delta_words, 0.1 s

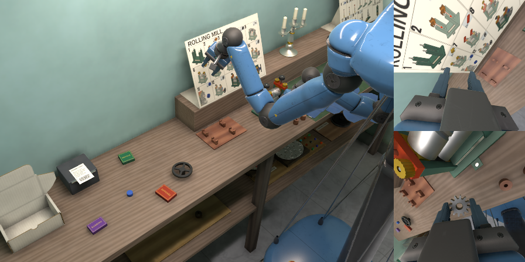R 387 1135 1379, -40 92 0, 90 39 18, 47. L 61 905 1400, -33 84 42, 74 51 -43, 44. Base. Camera 1224, 1 67 74, 100 -1 0

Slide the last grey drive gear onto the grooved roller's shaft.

R right 26 up 6 away 7 tipnear 7 cw 5 tipleft 3 close 10 L right 0 B500500500
